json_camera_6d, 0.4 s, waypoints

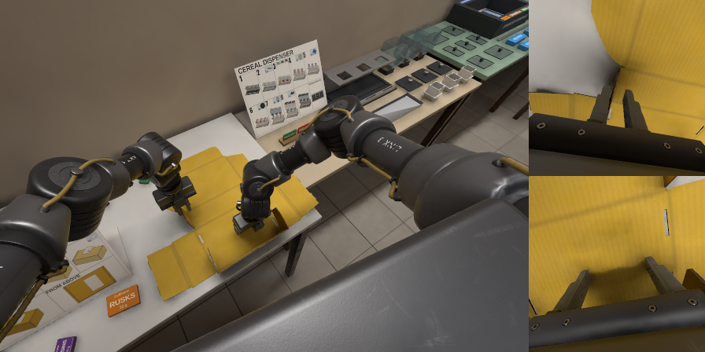R -48 163 848, -12 43 90, 84 -45 32, 84. L -264 109 827, 3 61 79, 84 -44 32, 21. Base. Camera 801, 0 -58 -81
{"right": {"position": [-0.048, 0.163, 0.848], "rotation": [-0.538, -0.786, 0.304, 0.835, -0.448, 0.320], "gripper": 0.084}, "left": {"position": [-0.264, 0.109, 0.827], "rotation": [-0.545, -0.652, 0.527, 0.838, -0.445, 0.317], "gripper": 0.021}, "base": [0.000, 0.000, 0.000]}

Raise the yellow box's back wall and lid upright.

{"right": {"position": [-0.048, 0.167, 0.854], "rotation": [-0.538, -0.785, 0.306, 0.835, -0.448, 0.320], "gripper": 0.084}, "left": {"position": [-0.264, 0.109, 0.828], "rotation": [-0.545, -0.651, 0.528, 0.838, -0.445, 0.317], "gripper": 0.015}, "base": [0.000, 0.000, 0.000]}
